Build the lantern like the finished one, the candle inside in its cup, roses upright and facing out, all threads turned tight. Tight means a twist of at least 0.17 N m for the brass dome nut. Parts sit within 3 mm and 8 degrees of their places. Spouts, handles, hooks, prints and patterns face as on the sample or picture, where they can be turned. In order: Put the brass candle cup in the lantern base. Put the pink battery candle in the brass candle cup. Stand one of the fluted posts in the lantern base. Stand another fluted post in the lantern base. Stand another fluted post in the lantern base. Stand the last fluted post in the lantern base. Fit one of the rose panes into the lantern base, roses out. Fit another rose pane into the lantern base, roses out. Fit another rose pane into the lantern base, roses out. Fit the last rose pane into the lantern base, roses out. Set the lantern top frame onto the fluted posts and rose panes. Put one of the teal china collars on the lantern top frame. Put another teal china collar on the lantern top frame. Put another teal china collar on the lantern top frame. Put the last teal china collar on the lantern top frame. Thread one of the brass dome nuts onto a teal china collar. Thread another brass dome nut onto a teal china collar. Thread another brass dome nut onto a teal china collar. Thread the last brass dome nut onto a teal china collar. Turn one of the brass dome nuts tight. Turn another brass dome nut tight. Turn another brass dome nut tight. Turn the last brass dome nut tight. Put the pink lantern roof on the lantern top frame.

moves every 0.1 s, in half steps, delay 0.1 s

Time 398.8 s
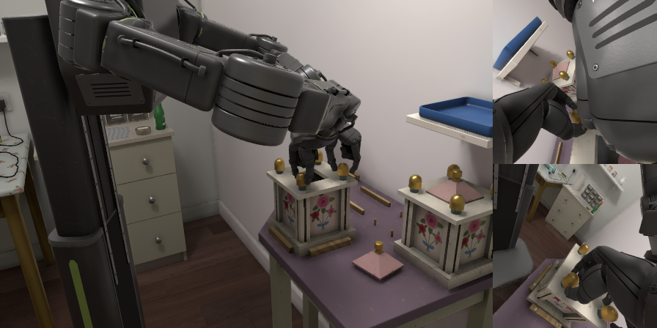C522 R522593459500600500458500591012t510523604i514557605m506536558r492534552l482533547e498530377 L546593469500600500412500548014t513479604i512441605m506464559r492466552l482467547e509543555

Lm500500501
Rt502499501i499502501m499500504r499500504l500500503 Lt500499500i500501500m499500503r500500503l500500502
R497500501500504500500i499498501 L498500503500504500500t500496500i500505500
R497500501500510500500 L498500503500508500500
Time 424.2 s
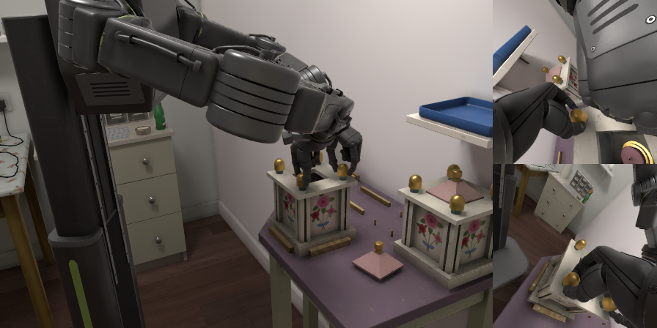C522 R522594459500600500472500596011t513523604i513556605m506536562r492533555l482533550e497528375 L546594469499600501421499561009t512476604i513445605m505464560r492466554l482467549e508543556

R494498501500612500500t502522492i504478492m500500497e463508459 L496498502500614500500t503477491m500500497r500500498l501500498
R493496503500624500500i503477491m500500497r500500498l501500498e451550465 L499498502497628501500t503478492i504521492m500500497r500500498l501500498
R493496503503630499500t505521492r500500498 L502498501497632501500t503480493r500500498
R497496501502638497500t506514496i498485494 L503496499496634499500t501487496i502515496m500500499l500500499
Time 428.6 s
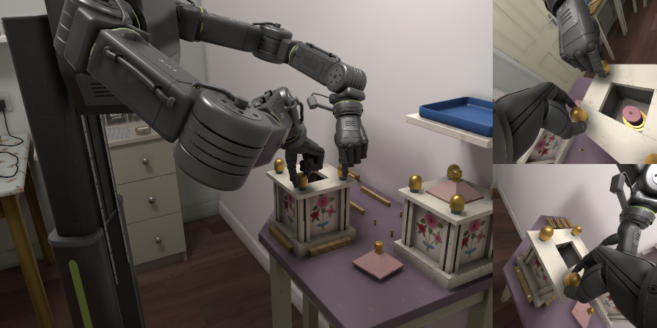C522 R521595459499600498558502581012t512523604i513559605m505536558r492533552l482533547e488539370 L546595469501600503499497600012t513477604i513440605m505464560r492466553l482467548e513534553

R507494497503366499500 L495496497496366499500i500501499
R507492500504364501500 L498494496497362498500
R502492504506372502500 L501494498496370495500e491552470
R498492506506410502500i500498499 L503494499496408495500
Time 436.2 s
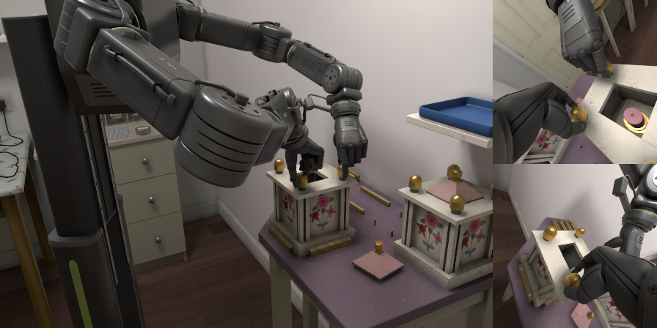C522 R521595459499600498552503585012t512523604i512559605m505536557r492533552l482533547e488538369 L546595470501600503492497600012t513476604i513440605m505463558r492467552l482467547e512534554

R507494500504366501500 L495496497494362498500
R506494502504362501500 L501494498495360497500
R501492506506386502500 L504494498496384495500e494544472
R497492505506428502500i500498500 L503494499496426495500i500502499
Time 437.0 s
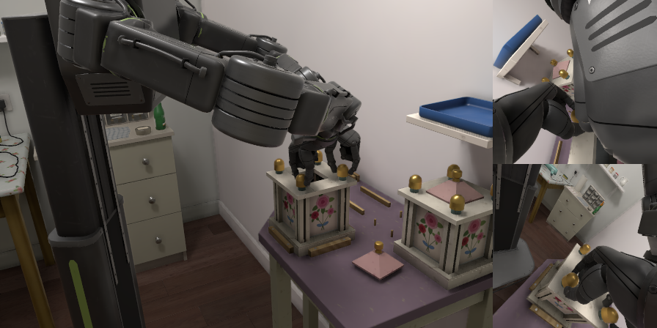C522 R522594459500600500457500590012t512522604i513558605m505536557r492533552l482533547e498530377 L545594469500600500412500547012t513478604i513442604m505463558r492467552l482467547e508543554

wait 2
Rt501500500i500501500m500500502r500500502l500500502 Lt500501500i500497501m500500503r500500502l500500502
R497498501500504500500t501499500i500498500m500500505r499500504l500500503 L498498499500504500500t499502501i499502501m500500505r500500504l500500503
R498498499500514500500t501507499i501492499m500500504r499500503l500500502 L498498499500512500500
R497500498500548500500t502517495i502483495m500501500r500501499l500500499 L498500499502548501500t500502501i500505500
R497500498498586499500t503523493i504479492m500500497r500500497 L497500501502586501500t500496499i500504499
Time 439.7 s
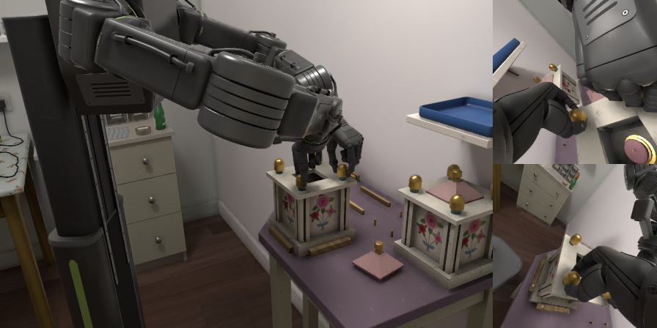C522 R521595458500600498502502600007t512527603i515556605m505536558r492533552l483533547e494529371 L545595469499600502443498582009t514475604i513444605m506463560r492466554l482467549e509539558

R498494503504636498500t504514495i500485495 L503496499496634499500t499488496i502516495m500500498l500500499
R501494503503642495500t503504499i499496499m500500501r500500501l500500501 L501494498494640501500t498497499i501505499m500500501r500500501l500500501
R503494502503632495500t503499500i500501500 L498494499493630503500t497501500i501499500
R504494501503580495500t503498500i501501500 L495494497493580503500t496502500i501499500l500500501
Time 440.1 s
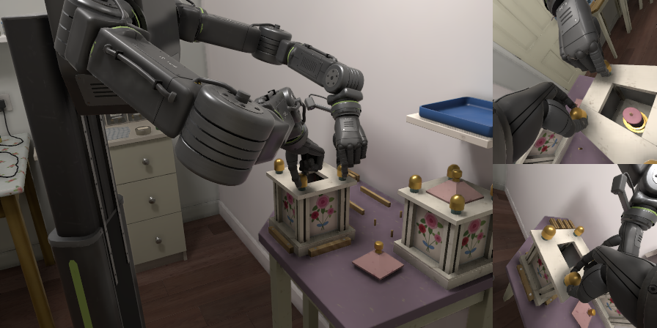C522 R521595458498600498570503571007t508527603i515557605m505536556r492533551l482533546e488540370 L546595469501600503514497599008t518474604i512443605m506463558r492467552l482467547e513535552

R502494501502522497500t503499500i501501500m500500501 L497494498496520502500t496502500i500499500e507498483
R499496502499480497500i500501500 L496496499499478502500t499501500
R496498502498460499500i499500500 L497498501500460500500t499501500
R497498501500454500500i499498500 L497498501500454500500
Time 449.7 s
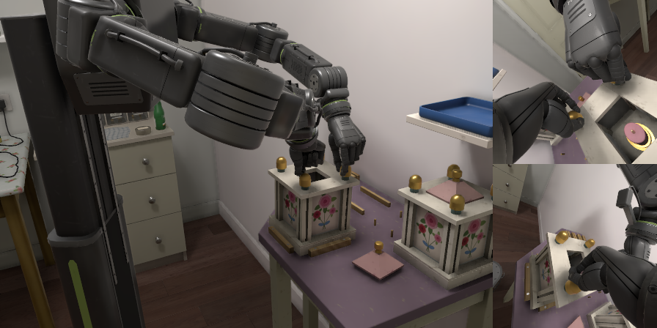C522 R522594460500600500535500594000t522551594i514546603m506537553r492536547l481535543e493528370 L545594468500600500473500596002t513470602i515448604m506462553r491464547l482465543e511534557

Rt494501500i505478488m500501500
Rt493494504i503486493m500501498r500501498l500501498
R500500500500500500500t492486507i501495497 L500500500500500500500i504530485
Rt491479509i499503501
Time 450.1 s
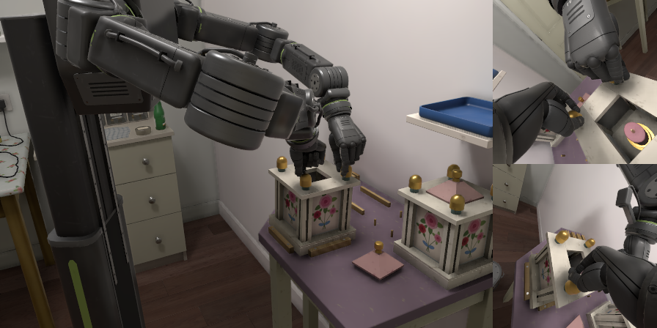C522 R522594459500600500535500594000t522550595i514546603m506538551r492537546l481536542e492528370 L545594468500600500474500596001t514468602i515448605m506462553r491464547l482465543e511534557

Rt492480508i499503501m500500502r500499501l501499501 Lt502476488i504531483
Ri499503501m500499504r500499503l501498503
Rt493488504m500499504r500499504l501498504 Lt502474487
Rt494493502i500497499m500499504r500499504 Lt500483492i503520489
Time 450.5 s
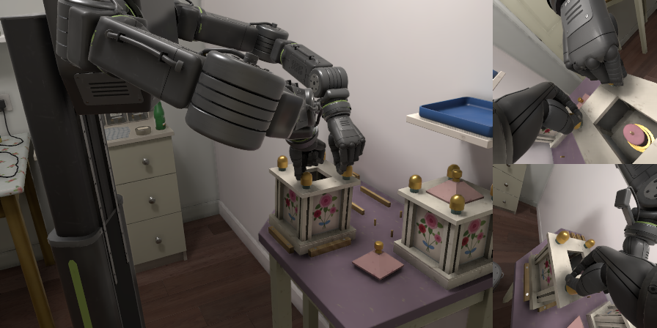C522 R522593460500600500535500594000t519539601i513549604m506538554r492536547l482535543e493528370 L544594468500600499474501597000t516461600i515457603m506462552r491464547l482465543e511534557

Rt496504499i502487495 Lt500488495i503517492
R501500496t497512494i504479490m499500500r499500500 Lt496510505i498495502m500502510r500502508l500502507
R501494496m500501498r499501498l500501499 Lt497502502i500504499m500502508r500502507l500502506
R502484497t497509496i503485493m500500498 Lt498495498i501509496m500500503r500500502l500501502
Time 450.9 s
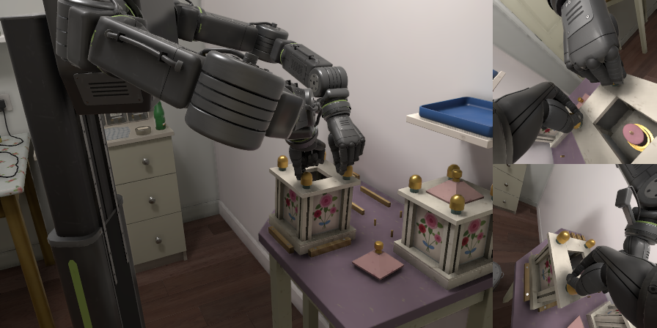C522 R522594460500600500535500594000t519541600i514545603m505537556r491535550l482534545e493528370 L544594468500600500474500597000t515464602i514454604m506464558r492466551l482466546e511534557

R502476497t496505498i502487494m500500498r500501498l500501498 Lt499496498i501506497m500500497r500500498
R499472497t496503499i502489495m500500498 Lt499499500i501503499
R499470497t495500500i501491496 Lt498501500i500501500m500500497r500500498l501499498
R499474497t495499501i501492497 Lt498502501i500500501m500499499
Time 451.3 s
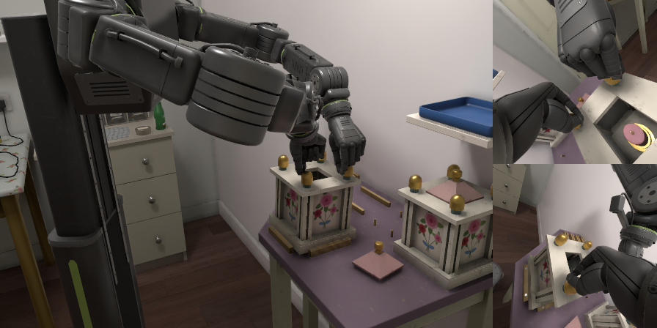C522 R522590460500600500535500594000t519541600i514547604m506537553r491536548l482535543e493527369 L545594468500600500474500597000t515465603i514455604m506464557r492466551l482467546e511534557

R501478498t496492503i501497499m500500502r500499501l500500501 Li499499500
Rt495482504i499508501m500499506r500499503l501498504 Lt498502501m500500502r500500501l500500501
Rt496478503i499515501m500498507r500499504 Lt497501500i500498500r500500502l500501502
Rt498482502i499515501m500500507r500499503l500499503 Li500498501m500500503
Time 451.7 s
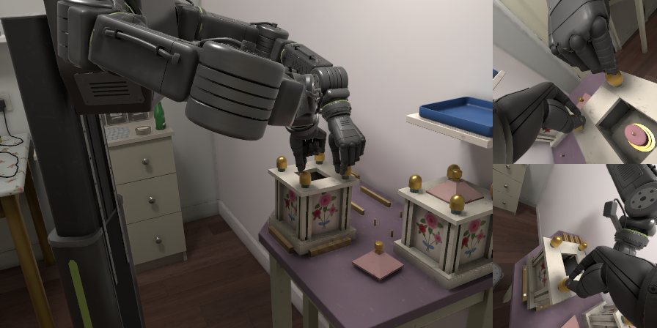C522 R522587459500600500535500594001t514530604i514550605m506537557r491535550l482534545e492525369 L544594468500600500474500596000t516469604i514454604m506463557r492466551l482466546e511534557

Lr500500502l500501502
Rr500500502l500500501 Li499498501m500500502
Rl500500501 Lt496501500r500500502
Rl500500501 Lm500500501l500500501
Rr500500502l500500501 Lm500500501
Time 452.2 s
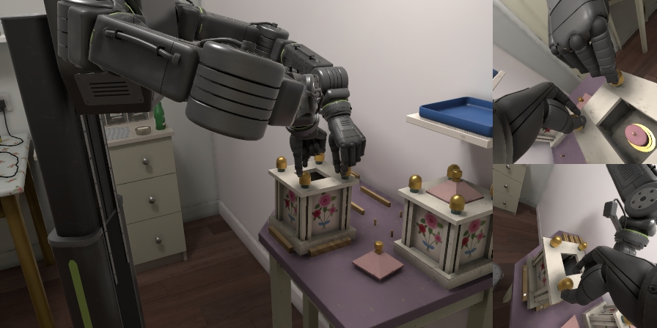C522 R522587459500600500535500594022t513516605i513563605m506537562r492535553l481534548e492525369 L544594468500600500474500596000t517470604i513452605m506463560r492466554l482467548e511534557

Lt496499500
Rl501500501
Rr500499501 Ll501500501
Lm500500501
hold
Rl500499501
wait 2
R499506497
R502514494 Lr500500501
R503524495
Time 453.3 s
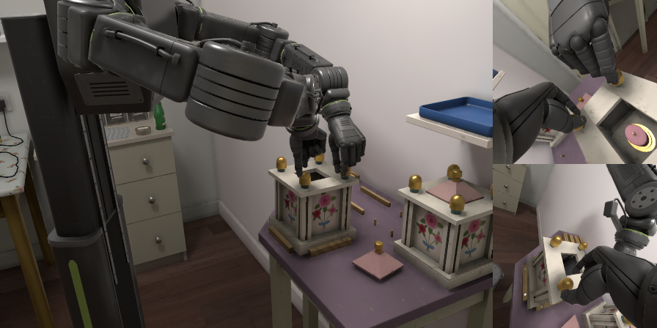C522 R522588459500600500535500594022t513516605i513563605m506537562r492534555l482533550e492525369 L544594468500600500474500596000t517469604i513451605m506463561r492466554l482467549e511534557

R502528497
R500528500
R500526500
R499518502
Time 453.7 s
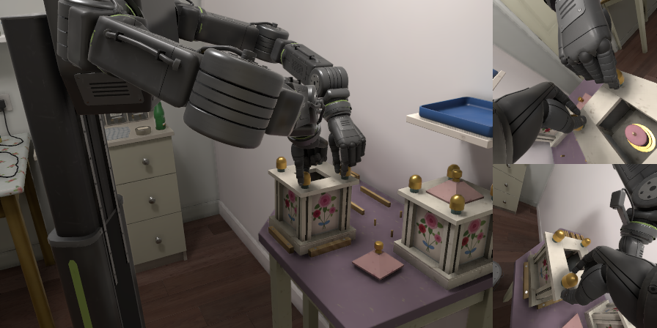C522 R523592458500600500535500594022t513516605i513563605m506537562r492534555l482533550e492527369 L544594468500600500474500596000t517469604i513451605m506463561r492466555l482467550e511534557

hold
hold
hold
hold
R497500501500494500500t500504500i500498500
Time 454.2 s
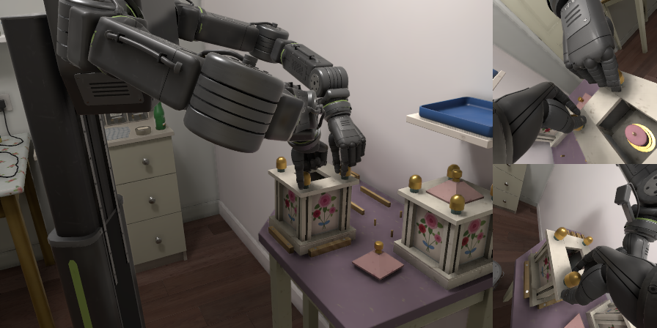C522 R523594458500600500535500594022t513516605i513563605m506537562r492534555l482533550e492529369 L544594468500600500474500596000t517469604i513451605m506463561r492466555l482467550e511534557

R497500501500484500500t500508499i500493499m500500499r500500499l500501499
R499498502500472500500t500503500i500498500m499500500r500501500l501500500
R499498502500460500500t500498500i500501500r500500501
R500498500499438502500m500500501r500500501l500500501
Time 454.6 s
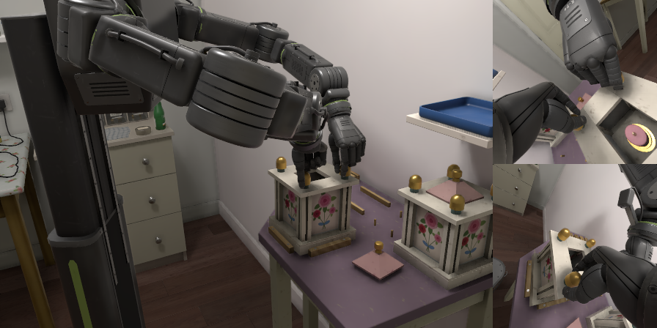C522 R522594458500600500525500597016t513521604i513560605m505537562r492534555l482533550e493527370 L544594468500600500474500596000t517469604i513451605m506463561r492466555l482467550e511534557

R500500500500418500500
R501498503502404501500
R499496504503402499500
R497496505504428501500
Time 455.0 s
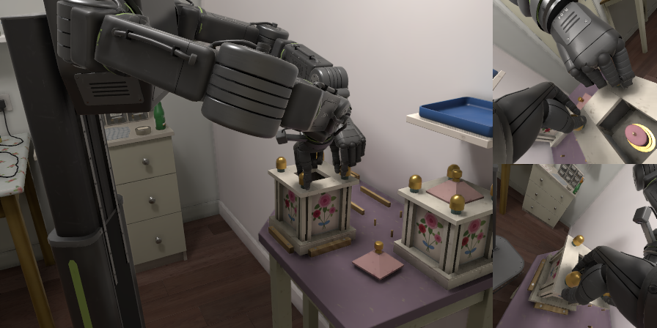C522 R523594458500600499480501598020t513517605i513561605m505537562r492534556l482533551e496526374 L544594468500600500474500596000t517469604i513451605m506463561r492466555l482467550e511534557

R498496503
hold
hold
hold
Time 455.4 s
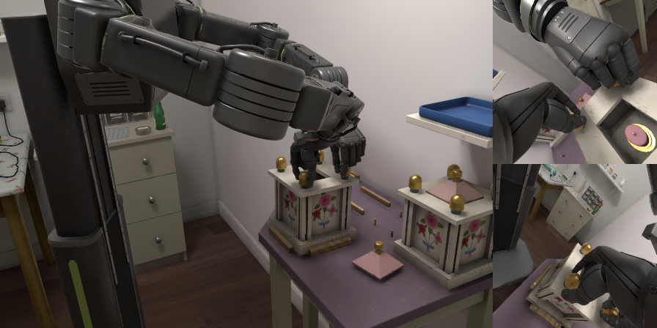C522 R522594458499600501457499590020t513517605i513561605m505537562r492534556l482533551e499529378 L544594468500600500474500596000t517469604i513451605m506463561r492466555l482467550e511534557

hold
hold
hold
R500500500
R500502500498500499500
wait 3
R499498502t500504500i500498500 L508498505
R499498502499502502500t500509500i500492500 L513496509t496501500i500499500
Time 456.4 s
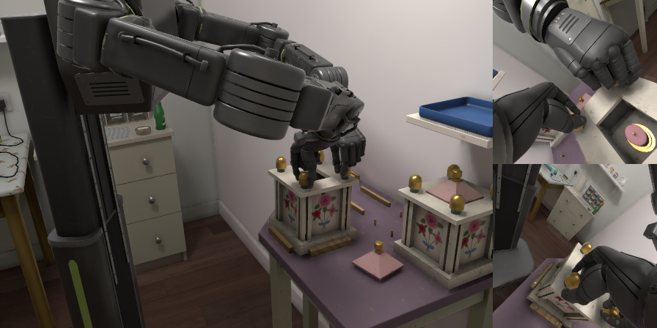C522 R523594458500600500457500590020t513517605i513561605m505537562r492534556l482533551e499529378 L544594468500600500474500596000t517469604i513451605m506463561r492466555l482467550e511534557

Rt499511500i500489500 L513496509t495505500i499496500
R499498502500504500500t500505499i500496499r500500499l500500499 Lt495507500i499495500m500500501
R497500501500508500500t501512496i502488496m500500498r500500498l500500498 Lt494507500i499496499
R497500501500514500500t503523490i504477490m500500497r500500497l501500498e497492493 L502498504t493506500i500497500
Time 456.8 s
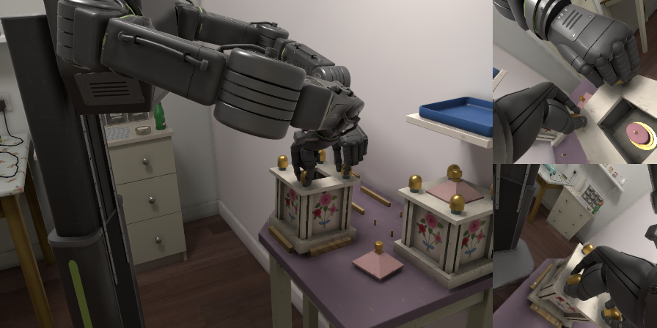C522 R523594458499600500458500591009t513525605i513556606m505537562r492534556l482533550e499528378 L546594469500600500474500596003t518472604i513448606m506463562r492466555l482467550e511534557

R499500502500522500500t504529486i505473487l501500498 Lt492505500
R499498502500528500500m500500497r500500498l501501498 Lt494501500
R502498501500532500500t499522489i503478489m500500497r500500498l501500498
R504498498500534500500t499513494i504480490r500500498l500500498 Lt501498500i500501500
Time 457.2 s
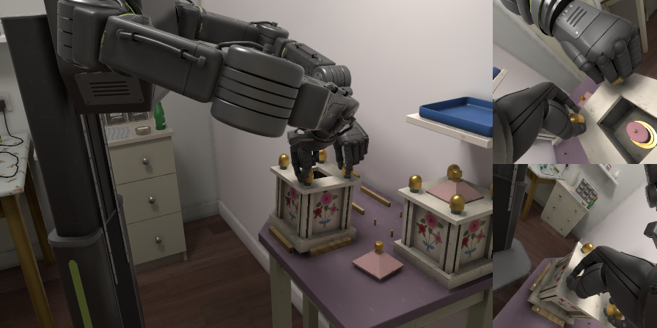C522 R522594459499600500468500595000t518541598i514547602m506537559r492534553l482533548e498527376 L546594469500600500474500596012t510478604i513445605m506463562r492466555l482467550e511534558

R504498498500534500500t499513494i504479490m500500497r500500498l500500498 Lt503498500
R505498496501534498500t495488506i498509503m500500505r500500504l500500504
R504498498501534498500t496496503i500498500r500500504l500500503
R504500498501534498500t498506498i502488495m500500502r500501501l500500501e495486489
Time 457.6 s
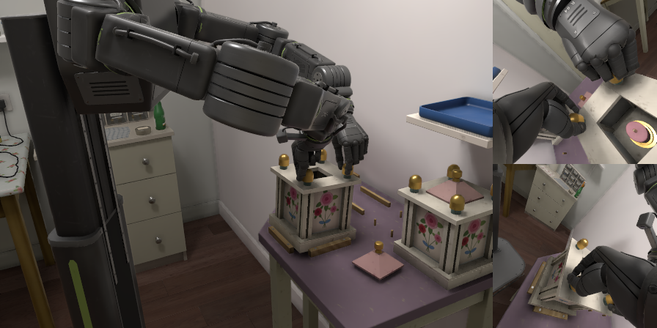C522 R522594459499600500486500599000t518541600i514547603m506537557r492533552l482533546e497526374 L546594469500600500474500596010t512477605i513446606m506463562r492466555l482467550e511534558

R506502499500534500500t499515492i503483492m500500497r500500497l500500498
R506500499500534500500t499512494i502485493m500500497
R507500497498536499500t498507497i502489496m500500497r500500498l501500498
R505498496498536499500t497504498i502491496m500500497r500500498l501501498
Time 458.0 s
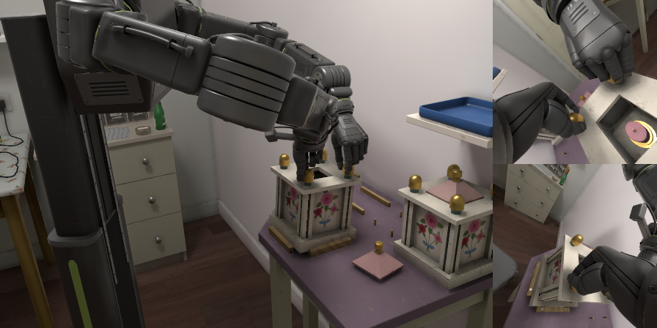C522 R522594459499600500505500600000t517542600i514545603m506537558r492534552l482533547e496524372 L546594469500600500474500596010t512477605i513445606m506463562r492466555l482467550e511534558

R505500496500534500500t497503499i501491497r500500498
R504500498500534500500t496501500i500493497m500500498r500500498l500500498
R505500496501534498500t496499500i500495498m500500498r500500498l500500498
R505500496499534497500t496498501i500497499r500501498
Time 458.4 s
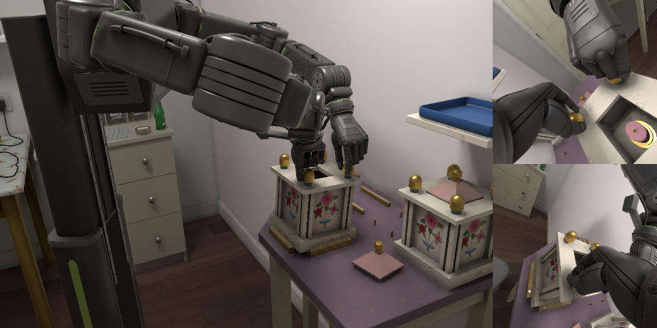C522 R522594459499600500525500597000t518541601i515545603m506537555r492534550l483534545e494524371 L546594469500600500474500596010t512477605i513445606m506463562r492466555l482467550e511534558

R507500497498534499500t496497501i499499500m500501498l500501499
R507500497500536500500m500501499
R507500497500536500500r499501500
R506500494498536499500t497499500i499502500m500500501 Li500502499
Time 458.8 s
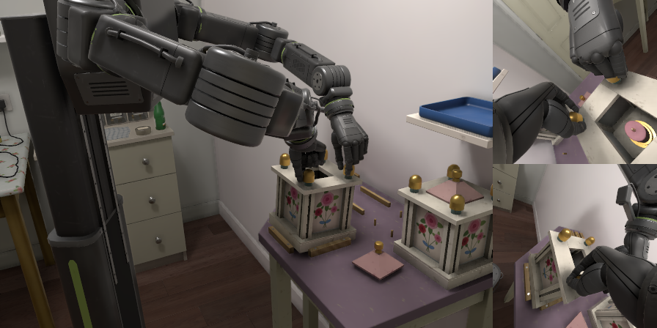C522 R522594459499600500542500591000t516537602i515544603m506538553r492534548l482535543e492528370 L546594469500600500474500596010t512477605i513444606m506463562r492466555l482467550e511534557

R506502494498534499500i499503501l500500501
R506502494498534499500t499499500m500499502r500500501 Li500503499
R506502494499534497500t499503499i499501500
R508502496500536500500t499495502i498506503m500499505r500499504l500499504 Li500504499
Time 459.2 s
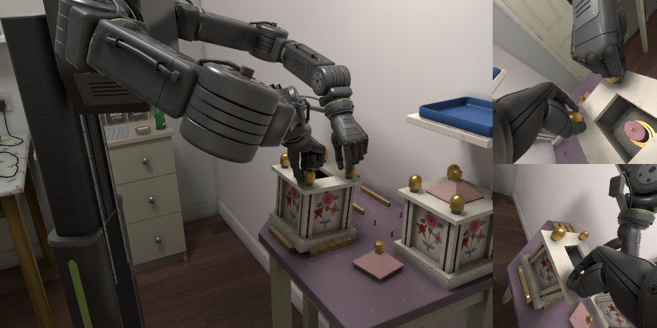C522 R521594459499600500559501581000t514534603i515544603m506537554r491535548l482535544e491532369 L546594469500600500474500596011t512477604i513443605m506463562r492466555l482467550e511534557

R508502496500536500500i498508503r500499504
R506502494498530499500i497510503 Li500505499
R506502494498520499500i497511503m499500505r500500502 L502500501
Ri497512503r500500502l500500501e503498502 Li500505499
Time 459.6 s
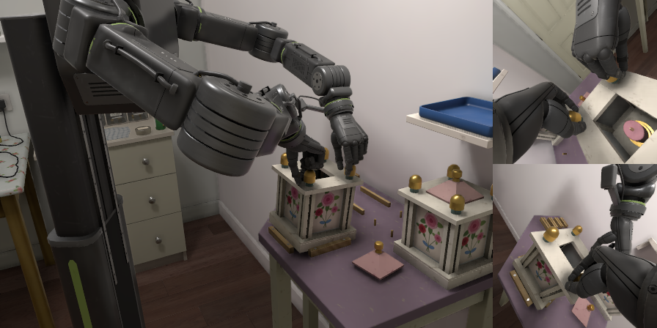C522 R521594459499600500573501569000t513530605i515543604m506536558r492534552l482534548e490536370 L546594469500600500474500596010t512477604i512444605m506463562r492466555l482467550e511534557

Ri497513503l500500501 Li500506499
Ri496513503m500501503r500500502l500500501
Ri496513503m500501503
R500500500500500500500i496514502m500501504 L500500500
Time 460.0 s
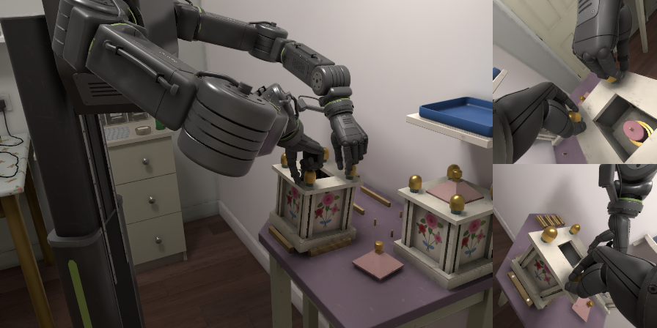C522 R521593459499600500576500566000t513529605i514546605m505536561r492534554l481534549e490536370 L546594469500600500474500596010t512477604i512444605m506463562r492466555l482467550e511534557

Ri496514502l501500501 Li500506499
hold
Ri496513502 Li500504499
Ri496513501l500499500
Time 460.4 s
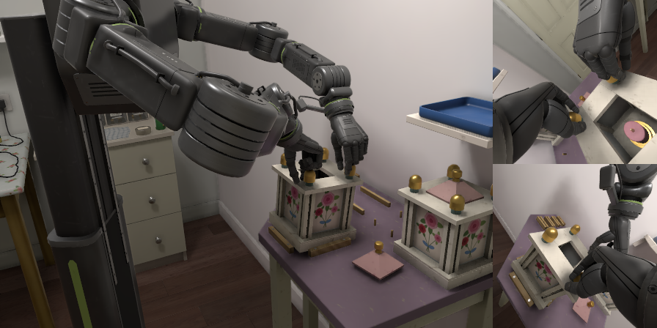C522 R521593459499600501575500566001t513529605i513549606m505537563r492534555l482534550e490536370 L546594469500600500474500596009t512476604i513447605m506463562r492466555l482467550e511534557

R507502497 Li500502499
R511504495498500499500t500494500i496518500l500499500 Lt500506500i500495499
R517508492498498499500t500489500i496526499m500500501 L502500501i500493500
R518508490498496499500t500489500i496528499 Li500492500
R518508490498494499500i496528499 L502502501
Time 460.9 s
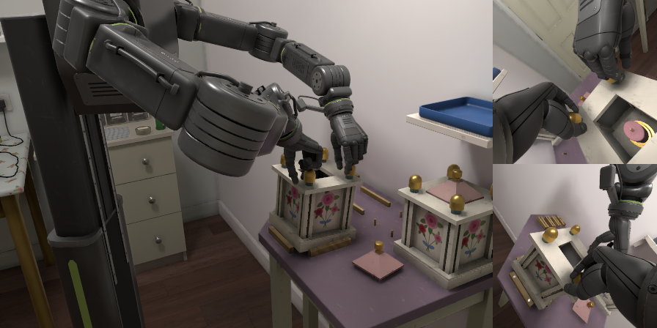C522 R521593459499600501575500567007t513524605i513552604m505537563r492534555l482533550e490536370 L546594469500600500474500596014t512480605i513444604m506463562r492466555l482467550e511534557

Ri501500500m500500499
R497498501500492500500i502488501 Li500499501
R493498500500484500500i502486501 L493496500500500500500
R494498501500470500500i501491501
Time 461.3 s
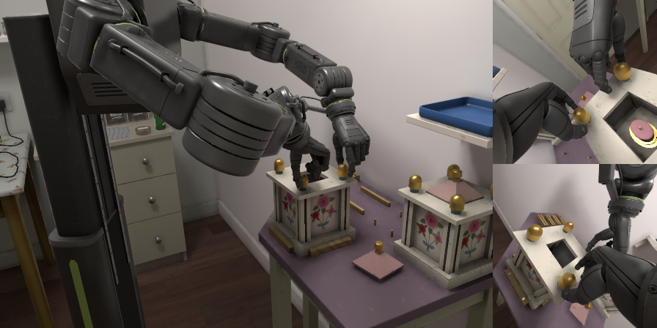C522 R524595458499600500572500569024t513517605i511571605m505537563r492534555l482533550e490535370 L547594469500600500474500596019t512482604i513439605m506463562r492466555l482467550e511534558

R497500501500442500500
R497500501500410500500 L500500500
R501500498500392500500
R504496498501388498500
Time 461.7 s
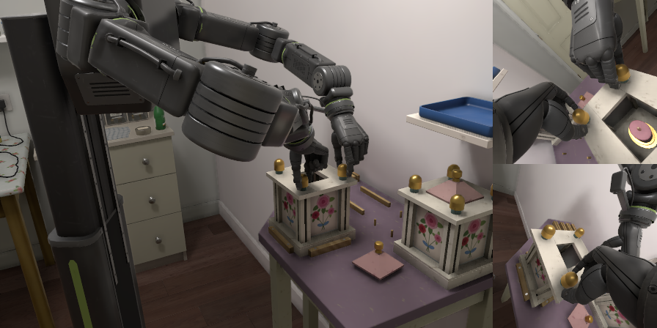C522 R522595458499600499549502587020t513517605i512562606m505537563r492534555l482533550e492529369 L546594469500600500474500596019t512482604i513438606m506463562r492466555l482467550e511534558

R506494502503386499500
R502494504504380501500
R497494505506396502500
R494494506506432502500
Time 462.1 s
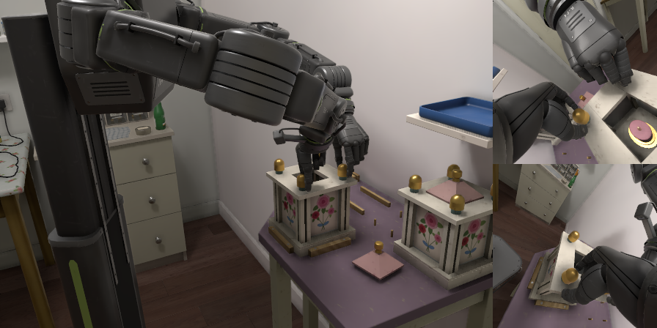C522 R524595457500600497486503599020t513517605i512562606m505537563r492534555l482533550e498524375 L546594469500600500474500596019t512482604i513438606m506463562r492466555l482467550e511534558

hold
hold
R497498501
hold
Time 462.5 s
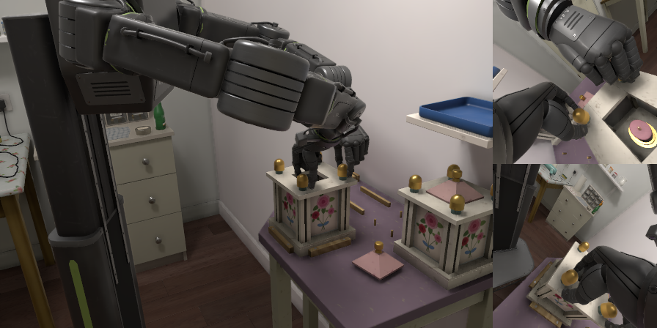C522 R523594458500600500458500591020t513517605i512562606m505537563r492534555l482533550e500526378 L546594469500600500474500596019t512482604i513438606m506463562r492466555l482467550e511534558

Rt500503500i500494500 Lt501497500i500504500
R494498501t500509500i500492500 L496500499t501495500i500506500
R489498502498500499500t500511500i501492500 L493500500i500506500
R487498501498502499500t500503499i501493498 Li500504499
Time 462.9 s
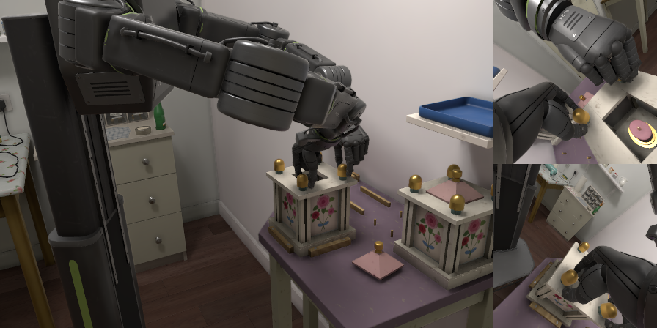C522 R523594458500600500457500590015t513520605i512559606m505537563r492534555l482533550e500526378 L546594469500600500474500596015t513480604i513442606m506463562r492466555l482467550e511534558

Rt501510496i503484495m500500498r500500498l500501499 Lt501489497i502512496m500500498r500500499l500500499
R494498501500508500500t503521491i504475490m500500497l501500498 Lt501486496i502515495m500500497r500500498l500500498
R496498499500514500500t504530486i505470485r500500497l501500498 Lt501490497i501511497
R496496499500522500500i504470484m500500497l501500498e495490489 Lt501489497i501513496m500500497r500500498l501500498
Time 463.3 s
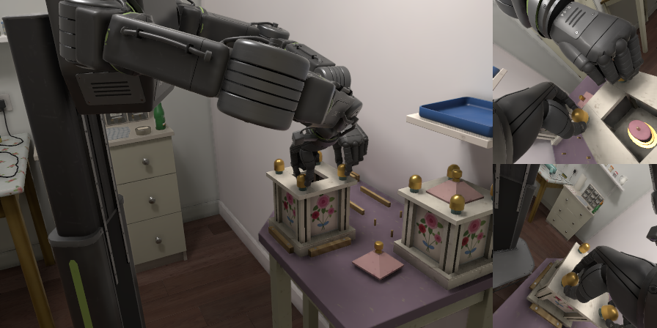C522 R522594459500600500459500591009t512524604i514555606m505537561r492534554l482533549e500526378 L546594469500600500473500596010t513476604i513445605m506463561r492466554l482467549e511534558

R494496498500528500500t504531486i504468484m500500497r500500498l501500498 Li502513496r500500498l501500498
R496496499500532500500r500500498l500500498 Lt501493499i502509498m500500497r500500498
R496496499500534500500t506531485m500500497r500500498l500500498 Lr500500498l500500498
R498498499500534500500 Lt501491498i501511497m500500497r500500498l500500498
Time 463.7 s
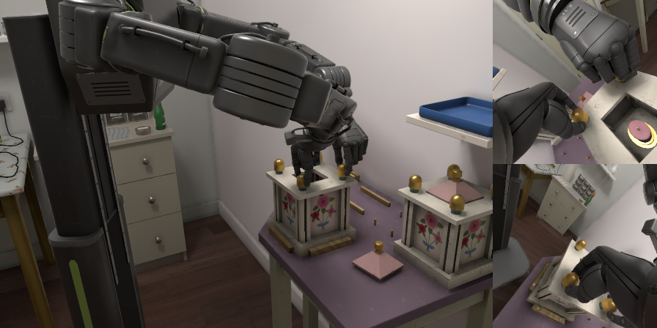C522 R522594459500600500472500596008t510525604i513554605m505537558r492534552l483533546e499524376 L546594469500600500473500596010t512477604i513445605m506463558r492466552l483467546e511534558

R498498499501534498500t509531485m500500498r500500498l500501498 Lt501490497i501512496r500500498
R500496500501534498500t511531485m500500498r500500498 Lt502488497i502514496m500500498r500500498l500499498
R498496499500534500500e499480494 Lm500500498r500499498
R500496500500534500500 Lt502487497i502515496
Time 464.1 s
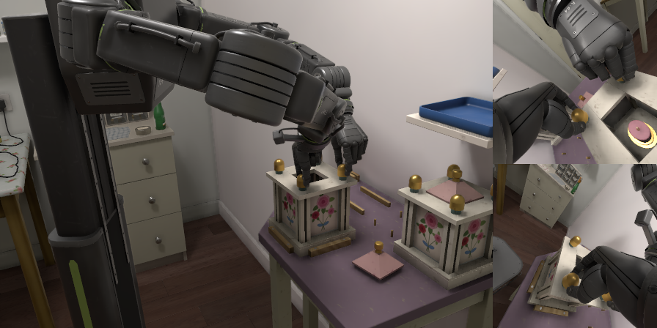C522 R522595459500600500491500600007t508525603i514554605m505537555r492534549l482534544e497523373 L546594469500600500474500596010t512476604i512444605m506463555r492466549l482467544e511534558

R500496500498534499500t513530486m500501498r500501499l500501499 Lt502487496m500499499l500499499
R500496500499534497500 Lt502488497i502514496r499499499
R500496500499534497500t515529486i504471485 Lt502491498i502511497
R499496497500534500500t516529487i504472486r500501499 Lt502493498i502509497
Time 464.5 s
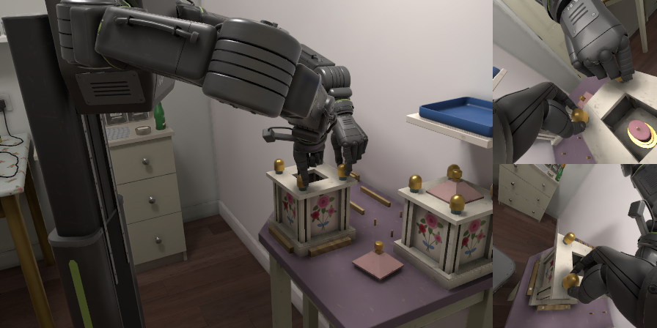C522 R522594459499600500510500599008t506525603i515553605m505538553r492534548l482535543e497520373 L546594469500600500474500596010t512476604i512444605m506462553r492465548l482465543e511534558

R499496497500534500500t517528488i503473487 Lt501495498i501508498r500499500
R499496497498536499500 Lt501495499i501507499m500500501r500500501l500500501
R499496497499534497500t519527488i503474488r499501499 Lt501492498i501510497
R499496497499530497500 Lt502489497i502514496
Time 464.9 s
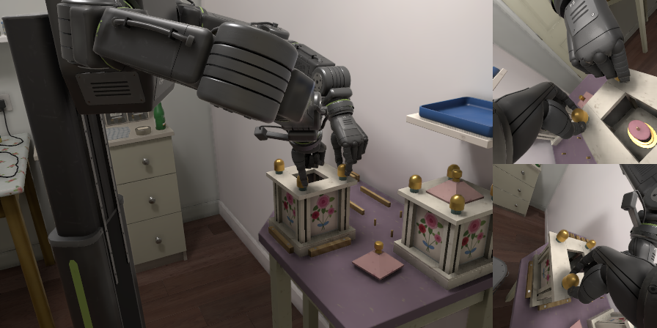C522 R522594459499600500528500596007t505525603i515553605m505538552r492535547l482535543e495522371 L546594469500600500474500596011t512477604i512444605m506462553r491464547l482465543e511534558

R499496497498522499500t520527488 Li502512497r500499499
R494498501500516500500t515526488i504477489 Lt501492498i502510498m500500499l500500499
R491498503500514500500 Lt500492498i501508498
R491498503500512500500
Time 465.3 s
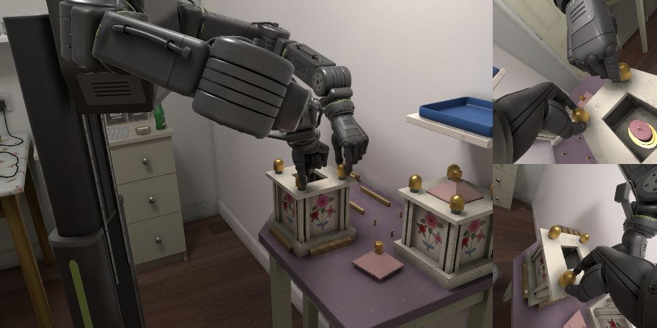C522 R523594458500600500541500591006t511527603i513552605m505538552r491536547l482535543e494524370 L546594469500600500474500596010t513476604i513446605m506462554r491464548l482465543e511534558

R487498506500512500500t510525487i504479490
R486498507500518500500t510526487i505478490 Li501506498
R487498508500524500500
R487498508499530502500
